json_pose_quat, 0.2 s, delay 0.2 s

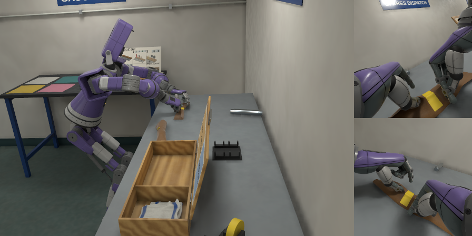R 524 -23 874, 0 38 -93, 99 12 5, 0, tips 8 54 120, 19 38 120, 6 47 65, -10 43 56. L 580 31 899, 39 -41 -83, -80 30 -52, 14, tips 15 -26 124, 15 -68 126, 6 -43 74, -10 -40 66. Base. Camera 795 -2041 1628, -12 92 -37, 99 11 -6
{"right": {"position": [0.524, -0.023, 0.874], "rotation": [0.126, -0.648, -0.737, -0.144], "gripper": 0.000, "thumb": [0.008, 0.054, 0.120], "index": [0.019, 0.038, 0.120], "middle": [0.006, 0.047, 0.065], "ring": [-0.010, 0.043, 0.056]}, "left": {"position": [0.580, 0.031, 0.899], "rotation": [0.056, -0.515, 0.805, -0.288], "gripper": 0.014, "thumb": [0.015, -0.026, 0.124], "index": [0.015, -0.068, 0.126], "middle": [0.006, -0.043, 0.074], "ring": [-0.010, -0.040, 0.066]}, "base": [0.000, 0.000, 0.000]}

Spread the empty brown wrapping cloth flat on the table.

{"right": {"position": [0.524, -0.023, 0.872], "rotation": [0.127, -0.648, -0.737, -0.143], "thumb": [0.018, 0.074, 0.109], "index": [0.023, 0.022, 0.109], "middle": [0.006, 0.045, 0.064], "ring": [-0.010, 0.043, 0.057]}, "left": {"position": [0.578, 0.032, 0.897], "gripper": 0.004, "thumb": [0.015, -0.032, 0.124], "index": [0.016, -0.058, 0.126], "middle": [0.006, -0.043, 0.075]}}
